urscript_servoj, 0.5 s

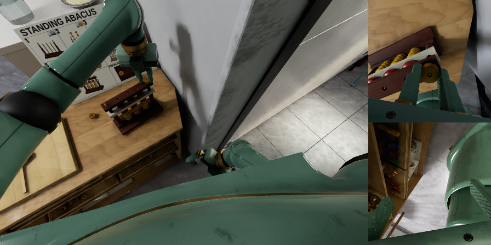R joints -15 29 -27 115 60 -69 85, 236 -107 677, 9 56 -82, -63 -61 -48, 110. L joints 72 4 -59 71 104 -133 -89, 538 18 913, 0 -1 -100, -23 -97 1, 24. Torso joints 308. Camera 136 -16 1323, 44 -11 -89, -25 -97 0
servoj([-0.2564, 0.5013, -0.4746, 2.0140, 1.0510, -1.2121, 1.4815]) # right
rq_move(0) # right
servoj([1.2536, 0.0633, -1.0317, 1.2359, 1.8134, -2.3259, -1.5611]) # left
rq_move(199) # left
set_torso([0.308])

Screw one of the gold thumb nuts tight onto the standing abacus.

servoj([-0.2520, 0.5015, -0.4746, 2.0139, 1.0550, -1.2168, 1.4849]) # right
servoj([1.2252, 0.0536, -1.0052, 1.2253, 1.7687, -2.3237, -1.8470]) # left
rq_move(255) # left
